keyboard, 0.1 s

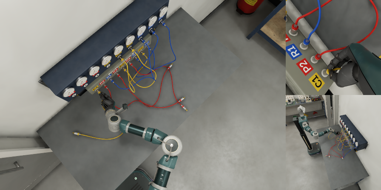R -247 1153 268, -69 0 73, 27 93 25, 0, tips 12 41 122, 21 54 126, 4 56 127, -10 40 66, -21 39 60. Base. Camera 1322, 0 97 22, 100 0 0

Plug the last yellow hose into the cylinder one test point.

> thumb 2 -4 2 index 1 3 0 middle 1 0 -2
